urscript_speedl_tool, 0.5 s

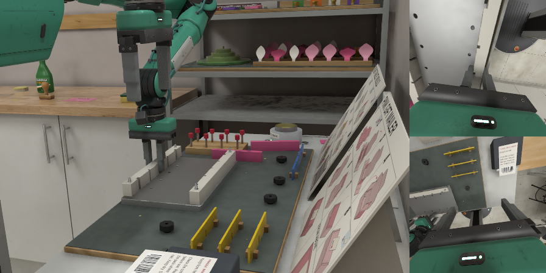R -93 107 739, 0 100 0, -31 0 -95, 110. L -139 356 1095, 0 100 0, -95 0 31, 22. Base. Camera 1231, -1 25 97, 100 4 0

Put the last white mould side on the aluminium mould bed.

speedl(in_tool([0.000, 0.000, 0.000, 0.00, 0.00, 0.00]), a=5) # right
rq_move(0) # right
speedl(in_tool([0.000, 0.001, 0.010, 0.00, 0.00, 0.00]), a=5) # left
rq_move(174) # left
set_base([0.000, 0.000, 0.000])
